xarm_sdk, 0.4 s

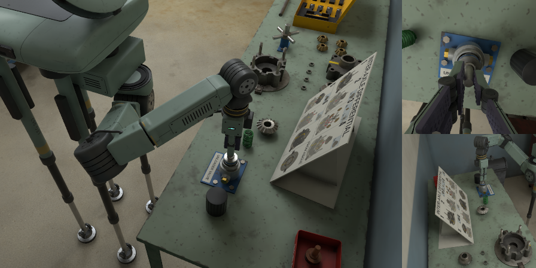R 582 -69 125, 0 0 -100, 17 -99 0, 12. Camera 747 -686 865, -26 63 -73, 92 39 0
arm.set_servo_cartesian([581.8, -69.2, 125.3, 180.0, -0.1, 9.6])
arm.set_gripper_position(83)

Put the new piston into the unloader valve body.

arm.set_servo_cartesian([582.2, -68.9, 92.9, 180.0, -0.1, 9.6])
arm.set_gripper_position(0)
